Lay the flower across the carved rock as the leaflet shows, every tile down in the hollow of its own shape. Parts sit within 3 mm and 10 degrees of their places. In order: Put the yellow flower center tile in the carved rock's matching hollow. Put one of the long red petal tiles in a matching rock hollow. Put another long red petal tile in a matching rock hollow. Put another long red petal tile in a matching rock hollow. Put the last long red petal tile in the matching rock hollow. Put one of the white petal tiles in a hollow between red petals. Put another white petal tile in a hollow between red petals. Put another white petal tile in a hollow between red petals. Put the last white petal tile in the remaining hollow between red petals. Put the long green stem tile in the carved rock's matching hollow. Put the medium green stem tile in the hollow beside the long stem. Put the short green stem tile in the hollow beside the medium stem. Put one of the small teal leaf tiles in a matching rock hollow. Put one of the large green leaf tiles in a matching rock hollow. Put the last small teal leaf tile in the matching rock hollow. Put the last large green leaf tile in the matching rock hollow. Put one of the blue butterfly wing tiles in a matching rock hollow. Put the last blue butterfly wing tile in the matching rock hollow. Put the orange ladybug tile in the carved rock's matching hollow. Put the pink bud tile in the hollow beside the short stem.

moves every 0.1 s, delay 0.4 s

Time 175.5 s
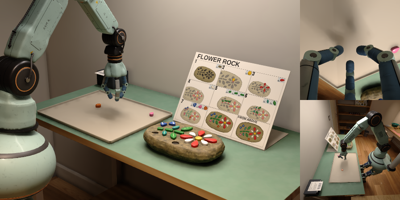C520 R461666711500600500595500468029t500477647i519512647m481511647e427541660

R477516527501507501500
R484516518501506500500
R491514511501504500500
R496509505
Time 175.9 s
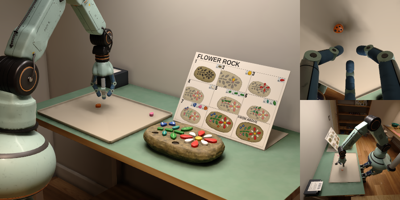C520 R447671727500600499590499456029t500477647i519512647m481511647e423547670

hold
hold
hold
hold
